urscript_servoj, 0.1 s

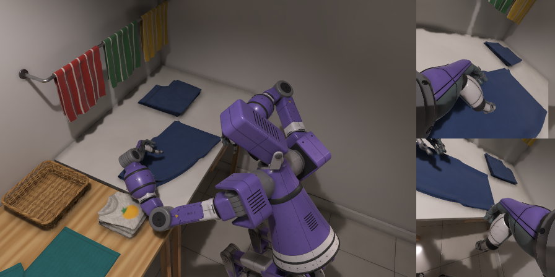R joints 147 32 -83 137 89 -102 116, 378 -52 933, -14 2 -99, 97 -21 -14, 60, tips 15 9 124, 21 84 125, 4 84 125, -12 85 122. L joints 84 44 -24 80 95 -71 31, 626 193 890, -17 -84 -52, -98 10 15, 60, tips 15 -9 124, 21 -84 125, 4 -84 125, -13 -84 122. Torso joints 265. Base. Camera -332 805 2032, 51 -51 -69, -67 -74 5
servoj([2.5683, 0.5587, -1.4573, 2.3973, 1.5568, -1.7878, 2.0230]) # right
rq_move(96) # right
set_thumb([0.015, 0.009, 0.124]) # right
set_index([0.021, 0.084, 0.125]) # right
set_middle([0.004, 0.084, 0.125]) # right
set_ring([-0.012, 0.085, 0.122]) # right
servoj([1.4701, 0.7712, -0.4198, 1.3983, 1.6561, -1.2309, 0.5458]) # left
rq_move(96) # left
set_thumb([0.015, -0.009, 0.124]) # left
set_index([0.021, -0.084, 0.125]) # left
set_middle([0.004, -0.084, 0.125]) # left
set_ring([-0.013, -0.084, 0.122]) # left
set_torso([0.265])
set_base([0.000, 0.000, 0.0000])

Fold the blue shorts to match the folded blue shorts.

servoj([2.5681, 0.5610, -1.4562, 2.3981, 1.5575, -1.7869, 2.0221]) # right
set_index([0.021, 0.083, 0.125]) # right
set_ring([-0.012, 0.084, 0.122]) # right
servoj([1.6557, 0.6622, -0.6276, 1.3182, 1.6317, -1.2166, 0.3934]) # left
rq_move(95) # left
set_index([0.021, -0.083, 0.125]) # left
set_middle([0.004, -0.085, 0.125]) # left
set_base([0.000, 0.000, 0.0002])
